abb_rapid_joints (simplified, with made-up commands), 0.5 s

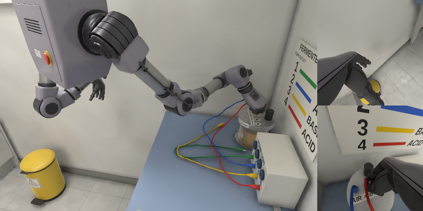R joints 33 9 63 -24 -77 103, 635 -443 176, 41 8 -91, -9 -99 -13, 0, tips 12 35 126, 21 58 128, 5 43 122, -12 43 56, -28 41 51. L joints -24 -3 136 -19 -105 16, 210 307 154, -47 -2 -88, -78 -47 42, 96, tips 15 12 123, 26 -105 124, 5 -106 125, -16 -106 122, -40 -102 103. Torso joints 573. Base. Camera -289 -712 713, 61 62 -50, 70 -72 -4
T_ROB_R: MoveAbsJ [32.6,8.7,63.1,-24.2,-77.0,103.0], v10, fine, tool0;
T_ROB_R: g_MoveTo 0.2;
T_ROB_R: Set_thumb [12.1,35.1,125.5];
T_ROB_R: Set_index [21.3,57.7,127.6];
T_ROB_R: Set_middle [5.0,42.9,122.0];
T_ROB_R: Set_ring [-11.8,43.5,55.5];
T_ROB_R: Set_little [-27.9,40.7,50.6];
T_ROB_L: MoveAbsJ [-24.1,-3.4,136.1,-19.3,-105.3,16.3], v10, fine, tool0;
T_ROB_L: g_MoveTo 96.0;
T_ROB_L: Set_thumb [15.0,12.0,123.1];
T_ROB_L: Set_index [25.9,-105.4,124.4];
T_ROB_L: Set_middle [5.0,-106.2,125.3];
T_ROB_L: Set_ring [-16.1,-106.3,121.7];
T_ROB_L: Set_little [-39.7,-102.0,103.2];
Set_torso [573.3];
Set_base [0.0,0.0,0.0];

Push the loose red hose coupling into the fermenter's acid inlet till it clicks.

T_ROB_R: MoveAbsJ [32.5,8.7,62.4,-24.2,-76.2,103.4], v10, fine, tool0;
T_ROB_R: g_MoveTo 0.0;
T_ROB_R: Set_thumb [17.1,63.5,115.3];
T_ROB_R: Set_index [19.4,37.8,120.7];
T_ROB_R: Set_middle [5.0,39.8,120.1];
T_ROB_R: Set_ring [-11.7,43.6,55.5];
T_ROB_R: Set_little [-27.7,40.8,50.6];
Set_base [-0.1,-0.1,0.0];
